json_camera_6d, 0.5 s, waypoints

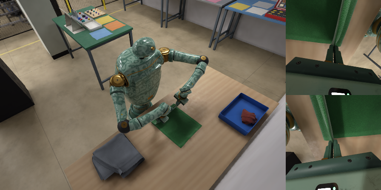R 124 205 1259, -10 52 85, 69 65 -32, 4. L 299 75 1358, -9 52 85, -66 -67 34, 4. Base. Camera 1975, -6 -66 -75
{"right": {"position": [0.124, 0.205, 1.259], "rotation": [0.721, -0.548, 0.424, 0.685, 0.653, -0.322], "gripper": 0.004}, "left": {"position": [0.299, 0.075, 1.358], "rotation": [-0.741, 0.535, -0.405, -0.665, -0.667, 0.335], "gripper": 0.004}, "base": [0.000, 0.000, 0.000]}

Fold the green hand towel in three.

{"right": {"position": [0.146, 0.239, 1.265], "rotation": [0.721, -0.546, 0.426, 0.669, 0.709, -0.222], "gripper": 0.004}, "left": {"position": [0.321, 0.109, 1.364], "rotation": [-0.742, 0.535, -0.405, -0.648, -0.726, 0.229], "gripper": 0.000}, "base": [0.000, 0.000, 0.000]}
